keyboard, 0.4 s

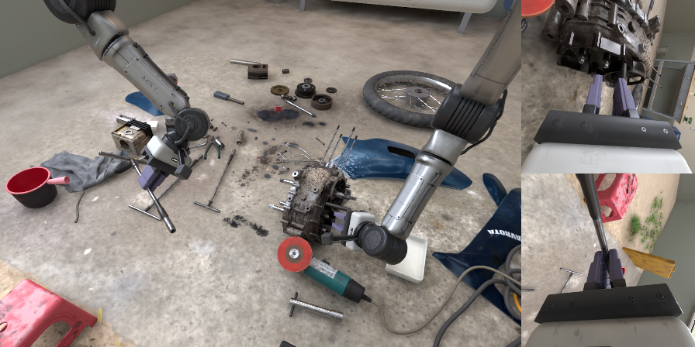R -260 496 507, -63 64 -43, -54 -77 -35, 8. L 227 678 540, -32 50 80, 15 -81 56, 21. Base. Camera 839, 0 68 74, 100 0 0

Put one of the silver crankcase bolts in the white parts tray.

R> x8 L> a1 f7 w3
